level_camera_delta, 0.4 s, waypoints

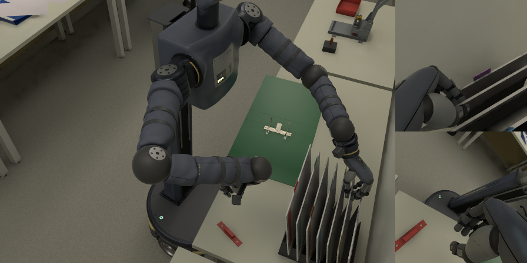R 117 1042 687, 22 98 4, -81 16 56, 17, tips 15 31 125, 21 63 126, 4 63 125, -12 63 122, -27 65 109. L 483 1019 669, -19 94 -27, -85 -2 52, 0, tips 15 -42 123, 16 -56 125, 4 -56 125, -12 -55 121, -28 -52 109. Base. Camera 1990, 0 73 68, 100 0 0

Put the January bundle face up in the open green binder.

R499499501500500500499t500500500i500500500m500500500r500500500l500500500 L515448560493509485500t505468482i504519492m501510496r500504499l501500500 B500500500
